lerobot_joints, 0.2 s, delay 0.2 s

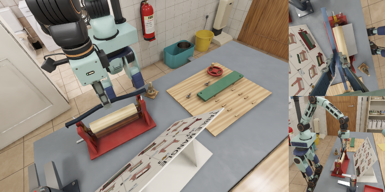R joints 14 29 -9 92 5 59 69, 517 -186 1066, 0 0 -100, -100 7 0, 11. Torso joints 427. Base. Camera 848 -196 1407, -60 27 -75, 52 85 -11
{"j1.pos": 14.2, "j2.pos": 29.5, "j3.pos": -9.0, "j4.pos": 92.3, "j5.pos": 5.1, "j6.pos": 58.7, "j7.pos": 69.2, "grip.pos": 8, "t1.pos": 427.5, "forward.pos": 0.0, "left.pos": 0.0, "turn_left.pos": 0.0}

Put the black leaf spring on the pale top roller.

{"j1.pos": 14.6, "j2.pos": 27.5, "j3.pos": -9.3, "j4.pos": 98.0, "j5.pos": 5.1, "j6.pos": 55.0, "j7.pos": 68.1, "grip.pos": 0, "t1.pos": 427.5, "forward.pos": 0.0, "left.pos": 0.2, "turn_left.pos": 0.0}
